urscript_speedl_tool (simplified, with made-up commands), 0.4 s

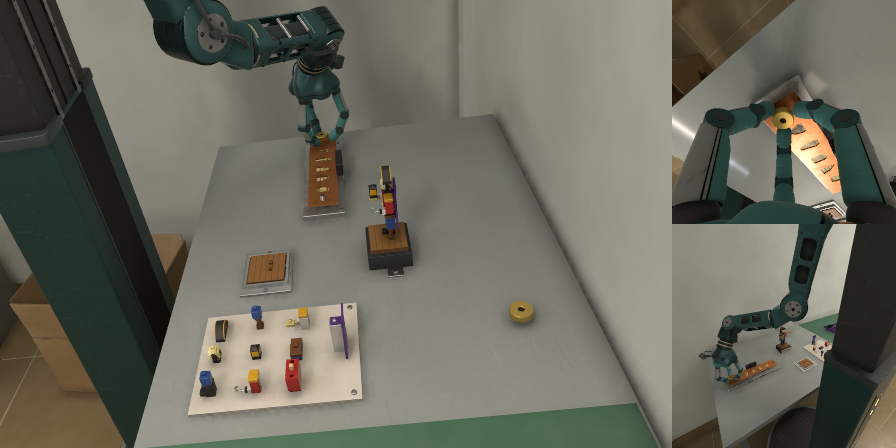R -101 580 1124, 1 100 0, 46 0 -89, 25, tips 0 -21 153, 18 10 152, -19 11 152. Base. Camera 622, -7 58 81, 99 12 0

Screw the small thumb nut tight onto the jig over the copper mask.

speedl(in_tool([0.002, -0.002, -0.001, 0.00, 0.00, -2.12]), a=5)
rq_move(204)
set_thumb([0.000, 0.000, 0.000])
set_index([0.002, 0.001, 0.003])
set_middle([0.001, -0.002, 0.003])
set_base([0.000, 0.000, 0.000])
